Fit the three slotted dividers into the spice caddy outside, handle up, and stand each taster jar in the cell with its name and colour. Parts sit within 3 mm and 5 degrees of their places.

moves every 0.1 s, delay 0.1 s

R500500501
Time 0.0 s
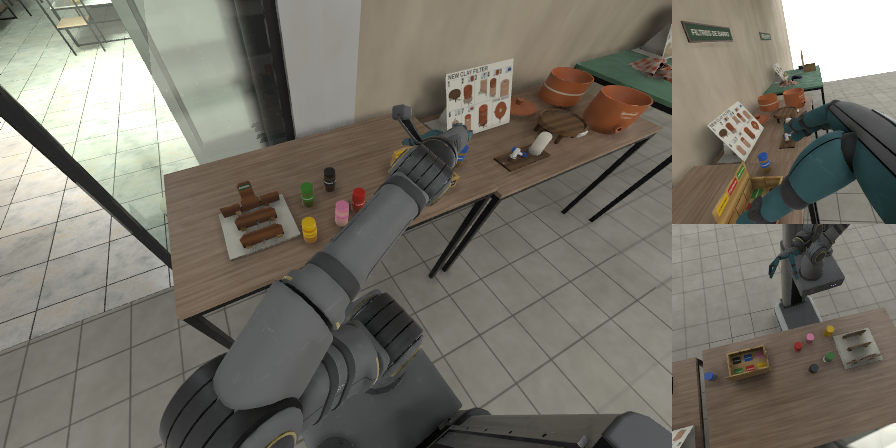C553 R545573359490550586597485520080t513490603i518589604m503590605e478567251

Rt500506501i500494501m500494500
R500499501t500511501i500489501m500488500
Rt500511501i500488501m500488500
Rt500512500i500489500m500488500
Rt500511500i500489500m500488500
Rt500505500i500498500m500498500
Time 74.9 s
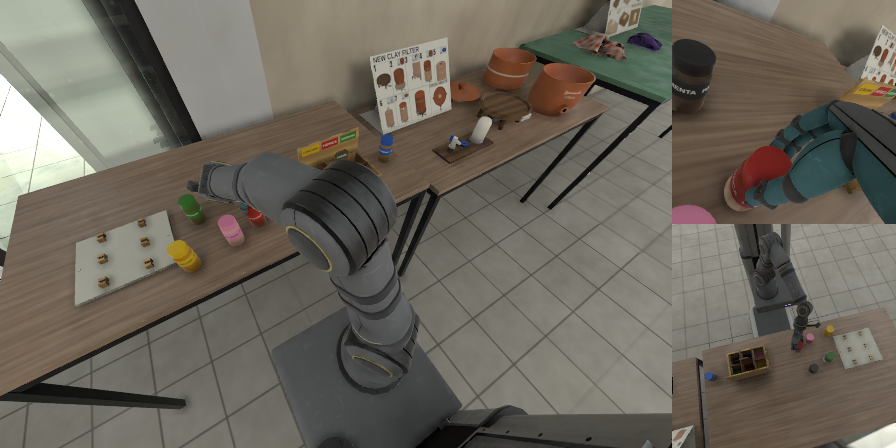C553 R438627361481598506532500595034t515508607i521555606m506556603e496549286

R515447512500504501500
R524447520500508500500
R532451526500510500500
R538459532500512500500
R543465536500513500500
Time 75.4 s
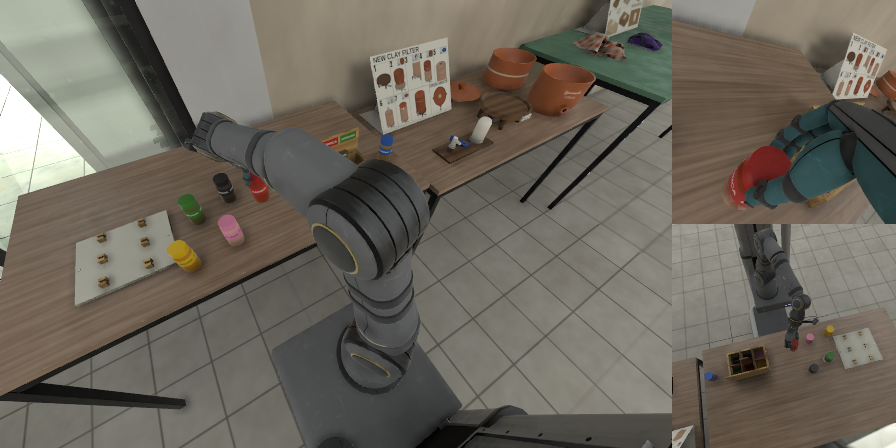C553 R447606368481598508540500592034t515508607i521555606m506556603e502547285

R545471538500515500500
R547476539500515499500
R548480540500515499500
R549483540500515500500e488506517
R549485541500516500500
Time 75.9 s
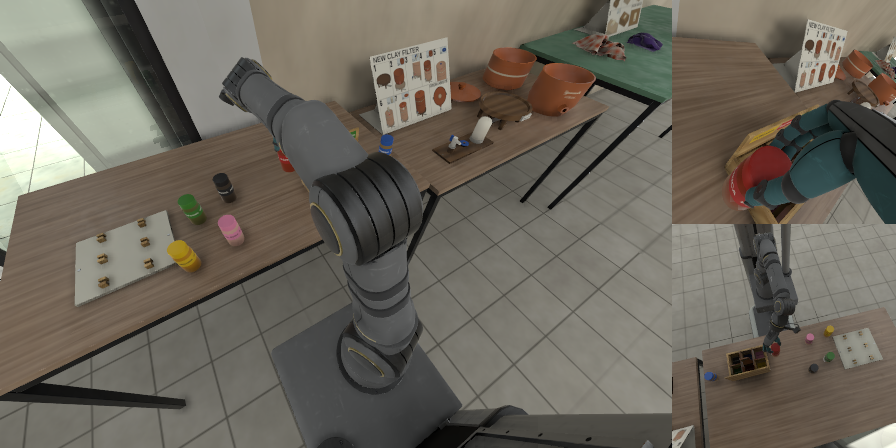C553 R466595385483598512558500581034t515508607i521555606m506556603e502548288

R549486541500516500500
R549487541500516500500
R549489540501515500500
R543494535501513500500
R534499529501511499500
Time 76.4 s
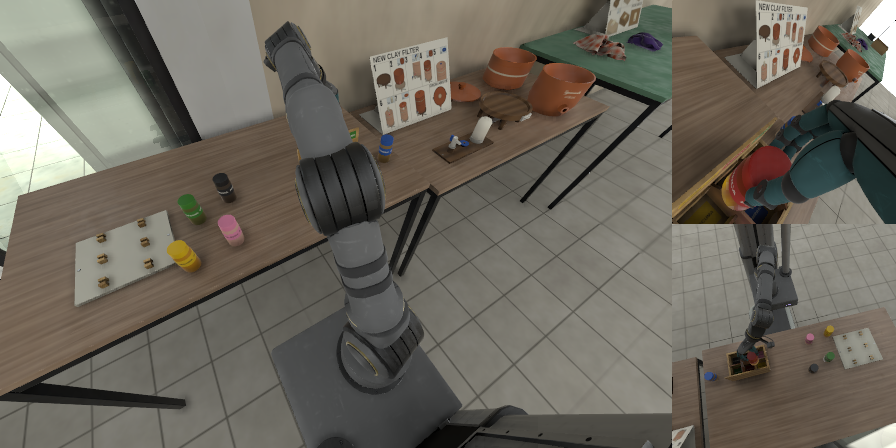C553 R486589402486598515575501566034t515508607i521555606m506556603e496553299

R521502518
hold
R503500502500501500500
hold
hold
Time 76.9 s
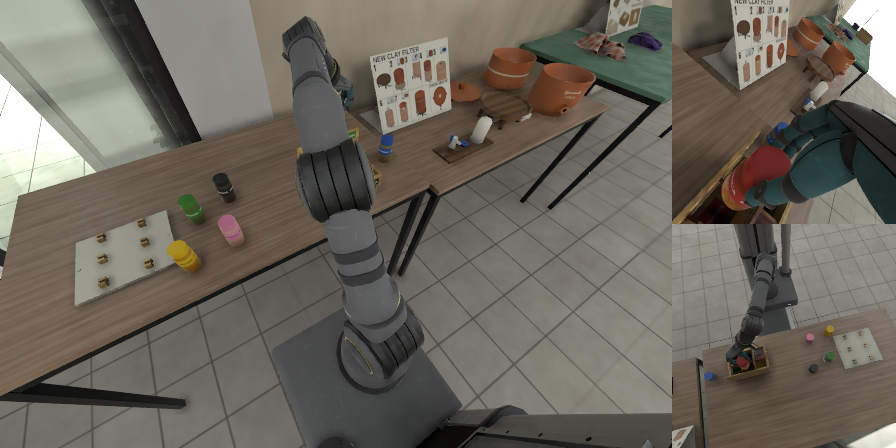C553 R493590408488598516580500560034t515508607i521555606m506556603e495557307

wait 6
R503511500498500502500
R505523500495500503500
R506537500495500503500
R504544501496500502500
R502548500
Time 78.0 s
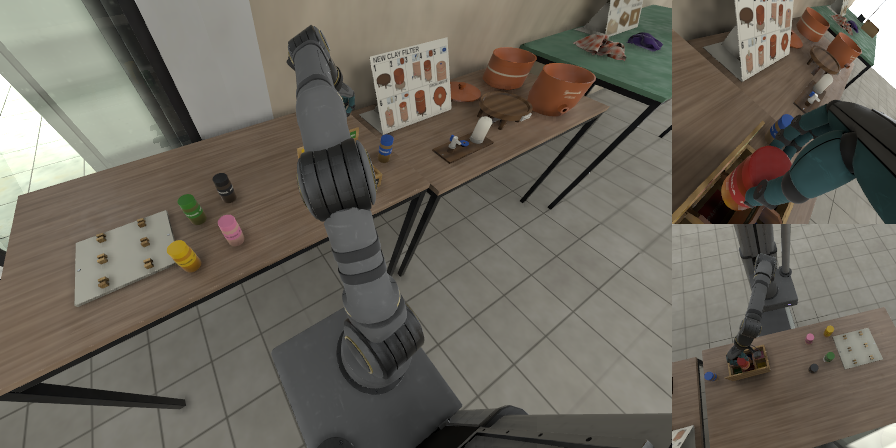C553 R495596408486598512580504559034t515508607i521555606m506556603e495557307

R501549500
R500548500
R500546500
R500538500
R500529500
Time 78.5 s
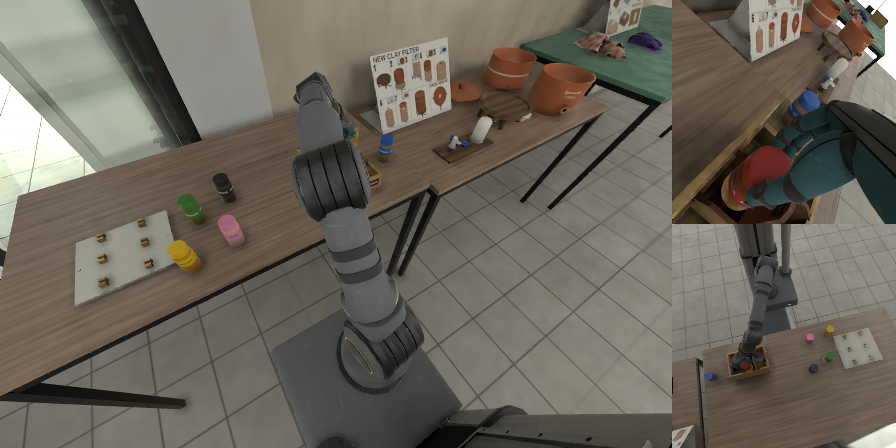C553 R495617408485598510580506559034t515508607i521555606m506556603e493558308

R501519500
R501513500
R501507500
R500503500
hold
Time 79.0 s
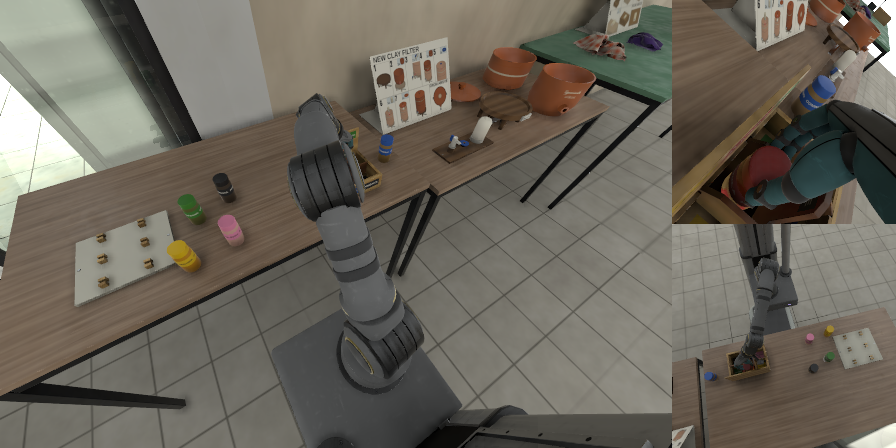C553 R495626408485598510580506559034t515508607i521555606m506556603e492560310

hold
Rt500515499i499496499m499491496
R500499500t501500500i500499500m500499500
Rt500499500i500501500m500501500
Rt500499500i500502500m500502500
Rt499499500i500502500m500503500
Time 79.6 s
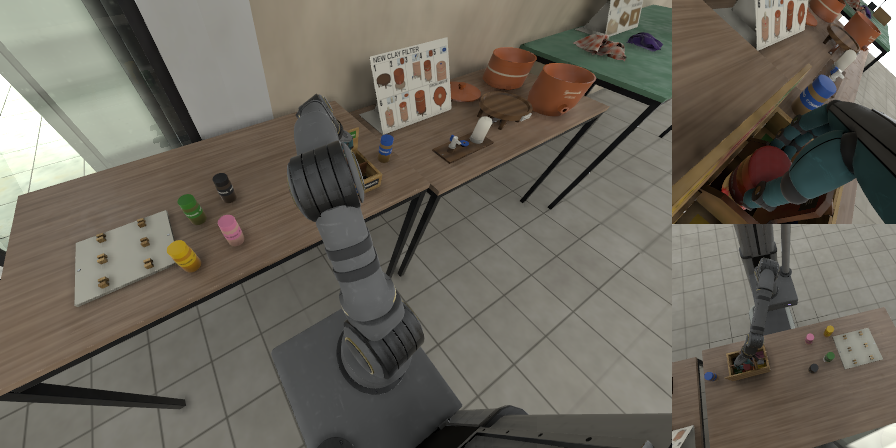C553 R495626408485598510580506559038t516506607i521557606m506557603e492560310

Rt500498500i500503500m501503500
Rt499492499i499509499m500512501
R500498500t498488498i498514500m499517502
R500488500t498489498i498517500m497516502
R499475500i498513500m497510501
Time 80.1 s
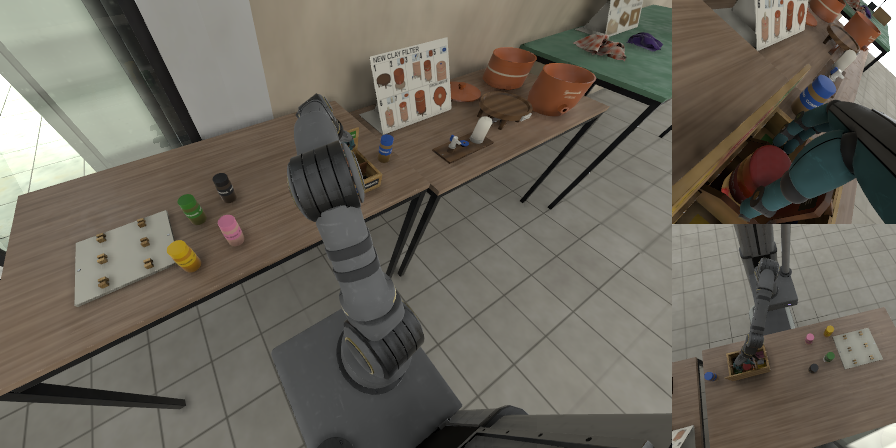C553 R495626408485598510580506559059t514497606i520568606m506571605e492560310

R490461496501498501500t499497499m498505500
R479455491502495502500t499500500
R464461483502491503500t500502500
R453471479503488503500t500504500
R445484476503487503500t500504500
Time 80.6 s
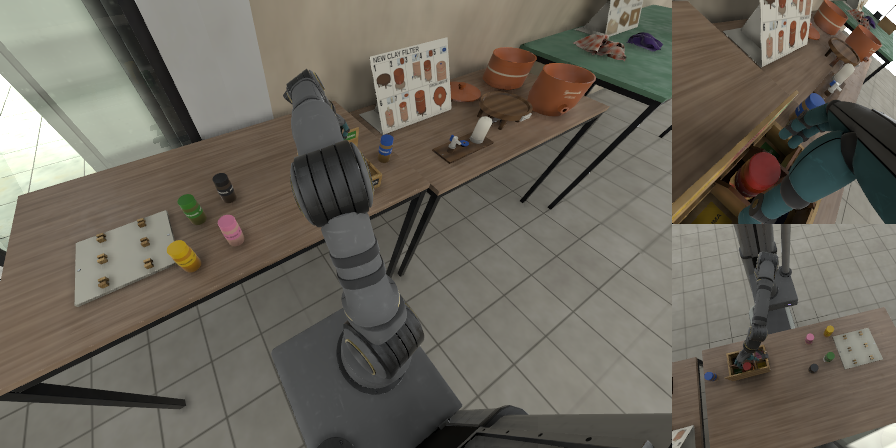C553 R487611404482598512576506564071t513494605i518578606m504578605e494556305

R441492474503486504500t500504500
R440498474503486504500t500504500
R440501474503486504500
R440504474503486504500t500501500
R441505474503486505500
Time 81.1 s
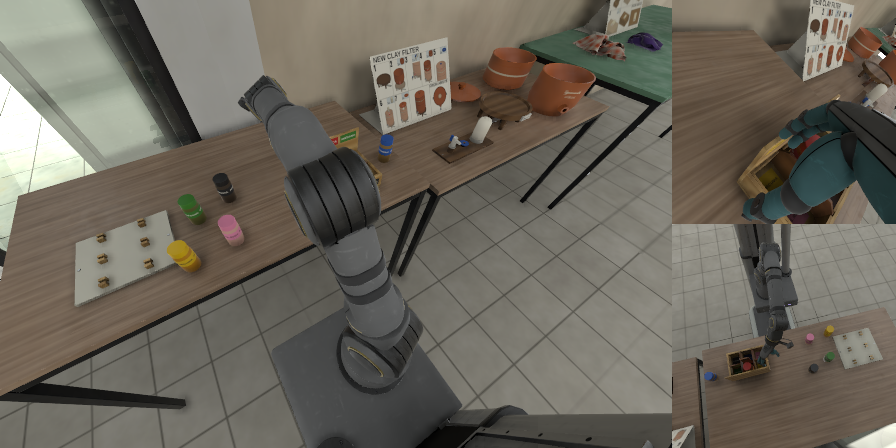C553 R462608393475596512561506579065t513500605i518578606m504578605e494552296

R441506474503486505500
R441506474504486505500
R441505474504486504500
R441505474504486504500
R441506474503486504500
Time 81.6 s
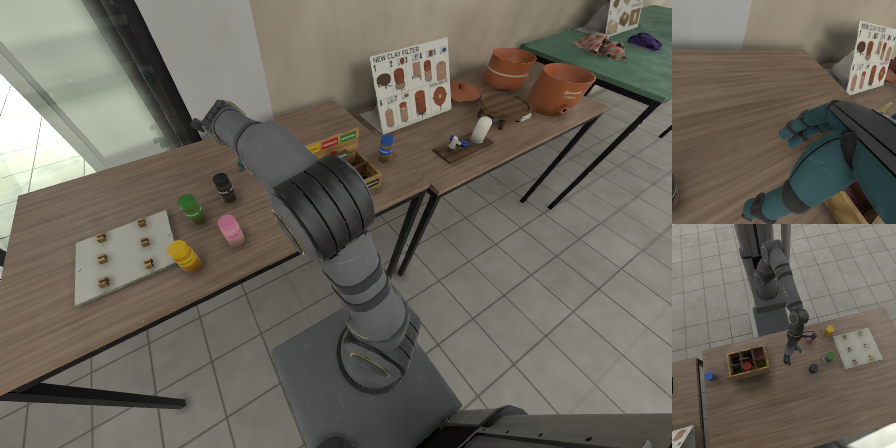C553 R436610381466593511543505590065t513500605i518578606m504578605e492552291

R441507474503486505500
R441508475503486505500
R441508475504486505500
R442512475504486504500
R444515476503486504500
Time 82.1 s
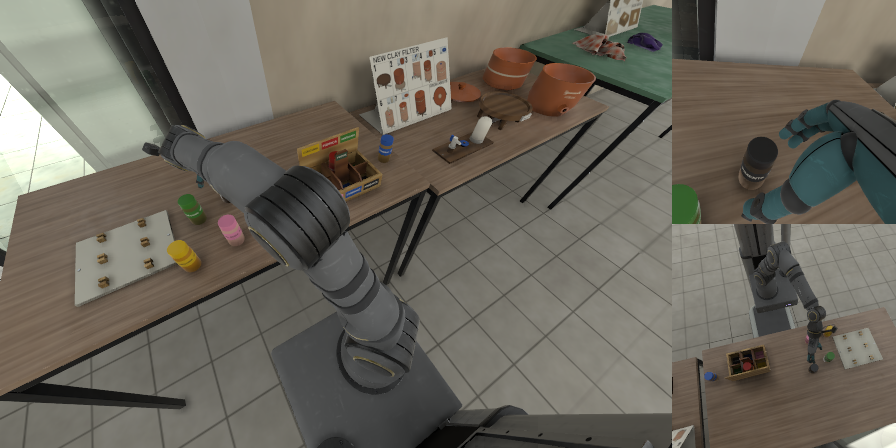C553 R411613370459591508524502597065t513500605i518578606m504578605e485554290

R454520480503489504500
R466523485502492503500
R481517491501495502500
R492509496
R498502500500499501500
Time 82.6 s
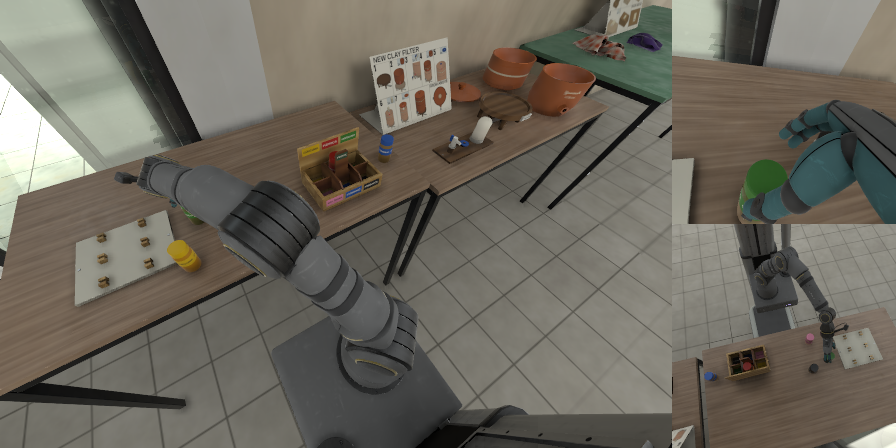C553 R394621362454589505510500599065t513500605i518578606m504578605e477559290

hold
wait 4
R502499501
hold
hold
hold
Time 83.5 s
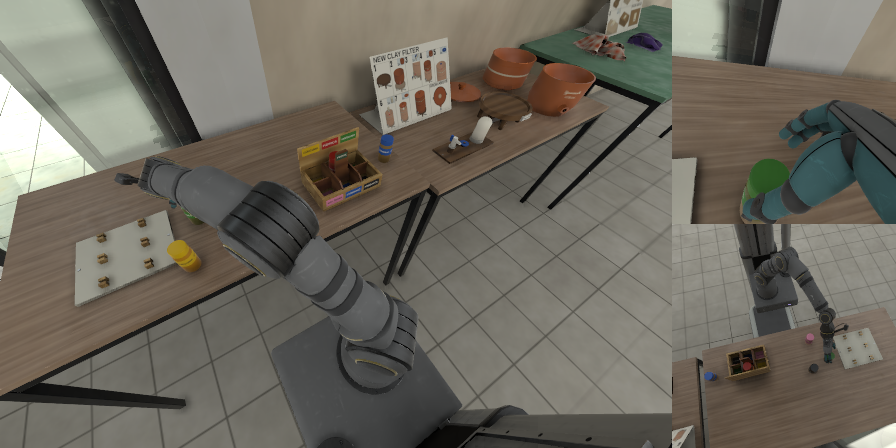C553 R394622362454589505510500600065t513500605i518578606m504578605e477559290

hold
R500506501t500505500i500496500m500495500
R500513500t500510500i500490500
R501518500m500495500
R501518500t500504500i500497500m500495500
R501513500t500503500i500498500m500495500
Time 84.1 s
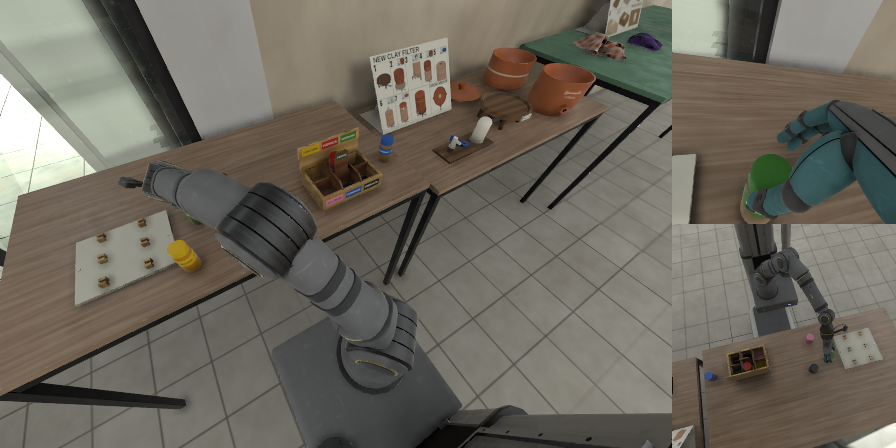C553 R394625362454589505510500600052t513508605i518570606m504574605e476560290

Rt500508499i500494499
Rt500501500i500498500
Rt500509499i500494499m500496499
Rt500497500i500502500m500499500
Rt501506500i500494500m500495500
Rt501502500i501491501m499489501
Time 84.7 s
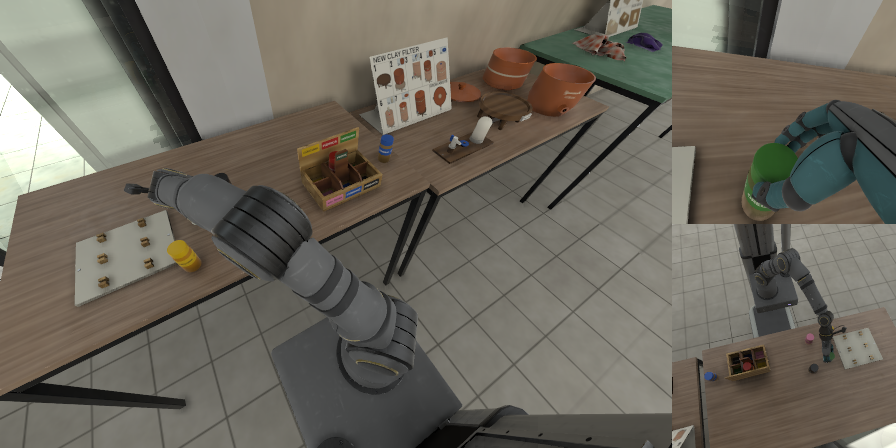C553 R394628362454589505510500600039t513514604i518565605m504567605e475561290

Rt501510500i500481495m500482493
Rt502522499i500481495m500482493
Rt503529495i500481494m500482492
Ri499482493m501483491
Ri498482493m501483491
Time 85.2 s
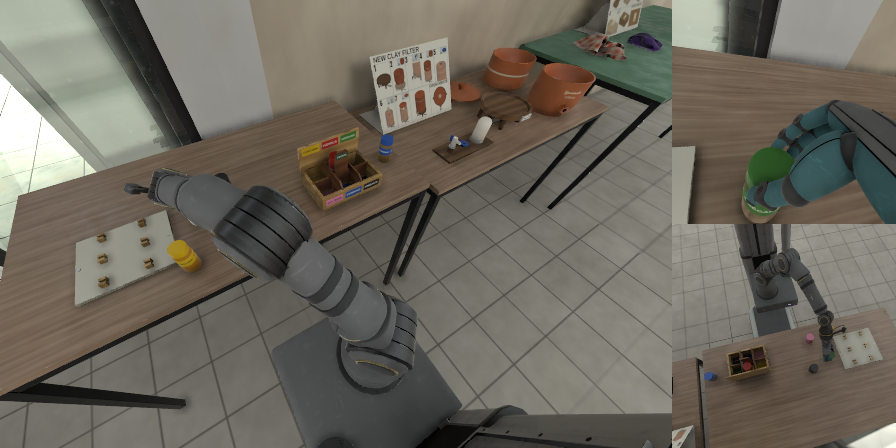C553 R394628362454589505510500600033t515510606i520556604m503557603e475561290

hold
hold
Rm501485492
hold
hold
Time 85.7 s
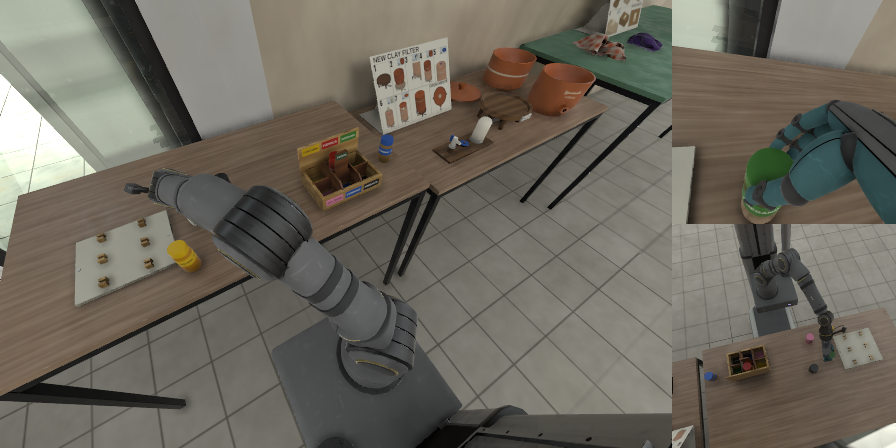C553 R394628362454589505510500600033t516509606i520554604m503555602e475561290

R501486501
R503471502
R511453505500502500500
R521446509500503500500
R532446514500505500500
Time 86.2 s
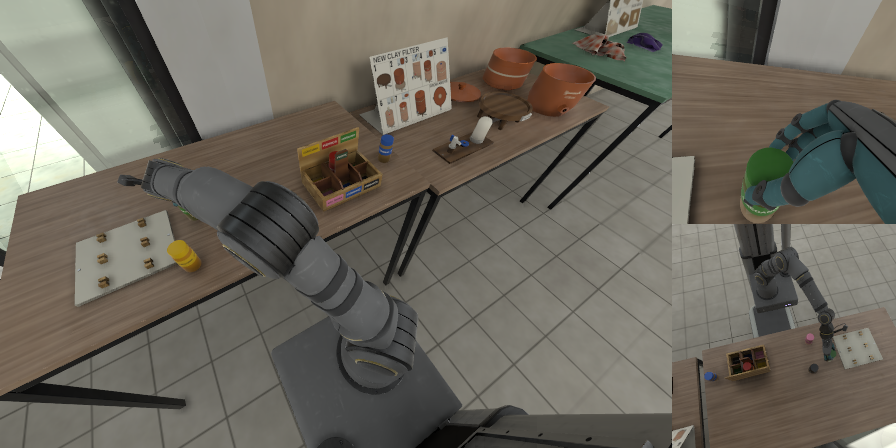C553 R395621363454589505510500599033t516509606i520554604m504555602e478559290

R541451518500506500500
R549460522500507500500
R554467524500507500500
R558474525500508500500
R559479526500508500500
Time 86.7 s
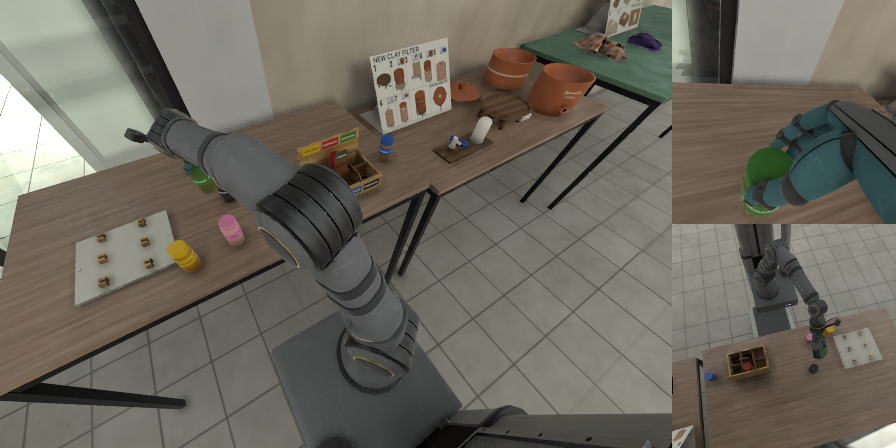C553 R412601371454588509519500598033t516509606i520554604m504555602e490552289

R561482526500509500500
R561484527499509500500
R561485527499509500500
R561486527500509500500
R560486527500509500500
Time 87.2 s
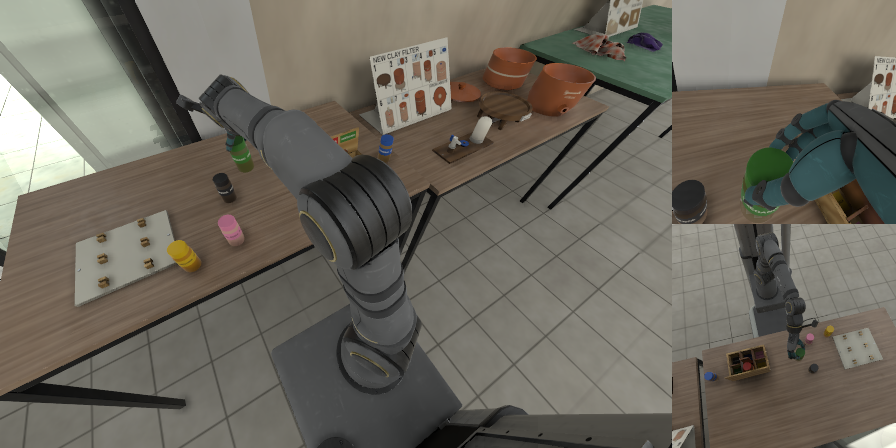C553 R437593382455588514531500595033t516509606i520554604m504555602e500548288

R561486527500509499500
R560486527500509499500
R561486527500509500500
R561486527500508500500
R561487527500508500500
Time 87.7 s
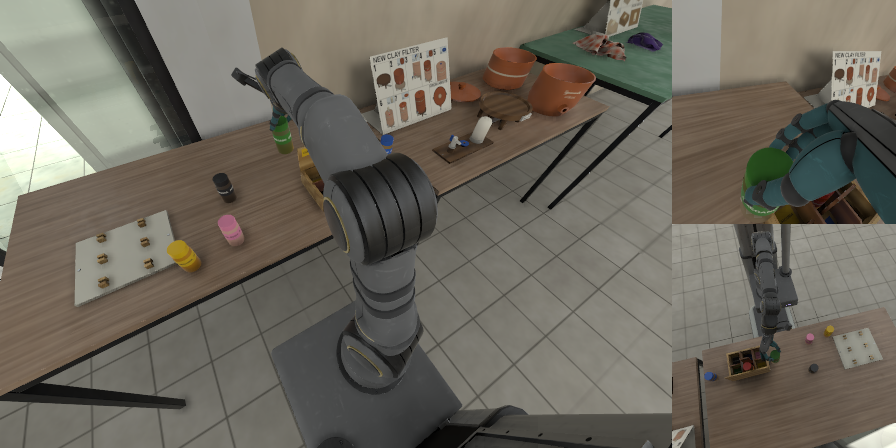C553 R463588394458589520543500590033t516509606i520554604m504555602e505547288

R561488527500509499500
R561491527500509500500
R561497527500509500500
R560504527501509500500
R556517525501508500500
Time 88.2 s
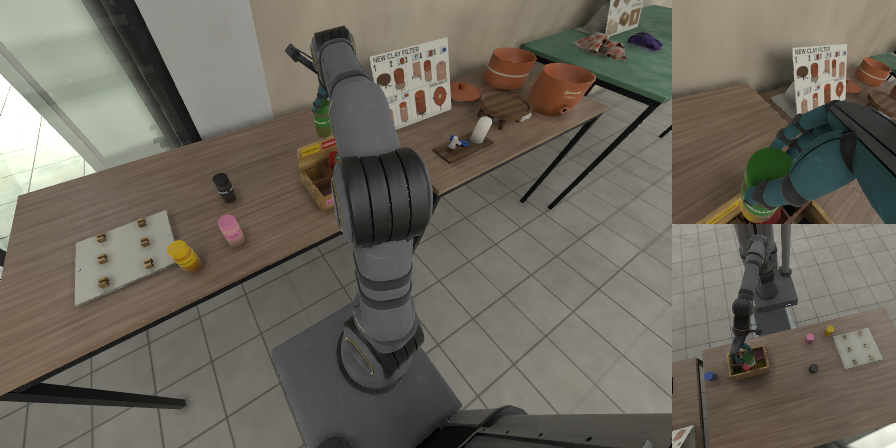C553 R489583406461589525554500584033t516509606i520554604m504555602e506548293

R549529522500507500500
R536540516500505500500
R522543510500504500500
R510532504
hold
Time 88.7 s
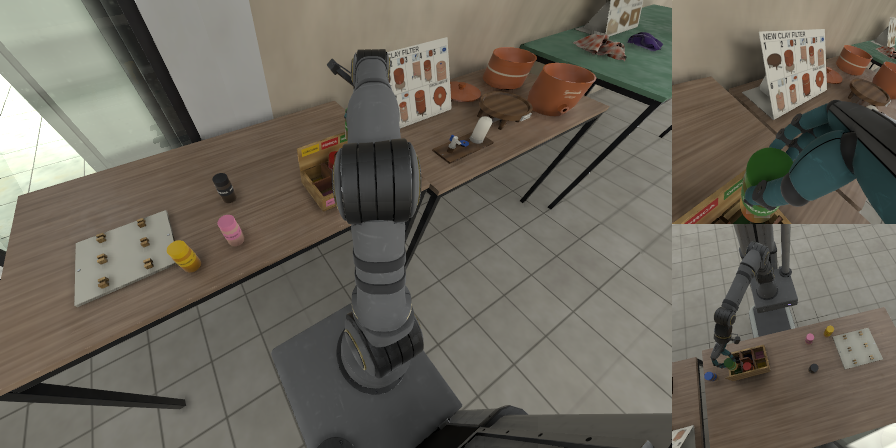C553 R507596415463589528561500579033t516509606i520554604m504555602e506551301

hold
hold
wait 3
R499499500
hold
hold
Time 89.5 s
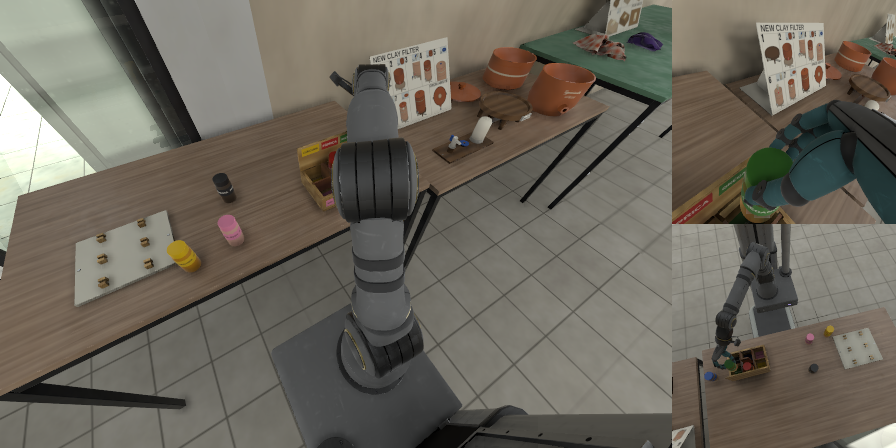C553 R508600415463588529562500578033t516509606i520554604m504555602e506551301

hold
R502510503499500502500
R503522507497500504500
R504536507497500504500
R503543506497500503500
R501546502
